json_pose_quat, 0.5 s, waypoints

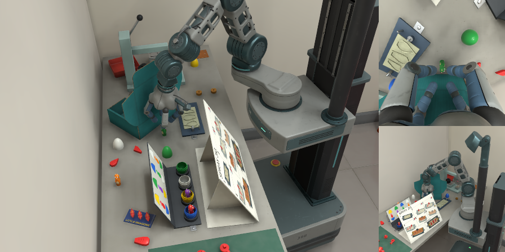R 496 -80 83, 11 -17 -98, 96 -22 15, 38, tips 0 -28 158, 28 0 158, 0 28 158, -29 0 158. Base. Camera 727 990 1026, -22 -71 -67, -94 33 -4
{"arm": {"position": [0.496, -0.080, 0.083], "rotation": [0.102, 0.782, 0.614, -0.012], "gripper": 0.038, "thumb": [0.000, -0.028, 0.158], "index": [0.028, 0.000, 0.158], "middle": [0.000, 0.028, 0.158], "ring": [-0.029, 0.000, 0.158]}, "base": [0.000, 0.000, 0.000]}

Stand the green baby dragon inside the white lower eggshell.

{"arm": {"position": [0.498, -0.080, 0.050], "rotation": [0.102, 0.781, 0.616, -0.012], "gripper": 0.029, "thumb": [0.000, -0.023, 0.157], "index": [0.023, 0.000, 0.157], "middle": [0.000, 0.023, 0.157], "ring": [-0.024, 0.000, 0.157]}}
